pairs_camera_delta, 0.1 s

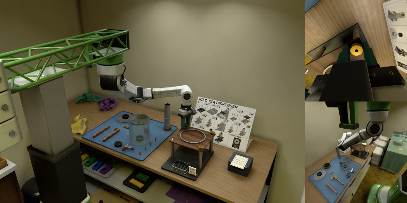R 223 157 1795, 2 91 42, 77 -28 57, 36. Base. Camera 1073, -2 -91 -42

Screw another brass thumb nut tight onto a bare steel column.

position x=+0 y=+0 z=+0 grip=-36
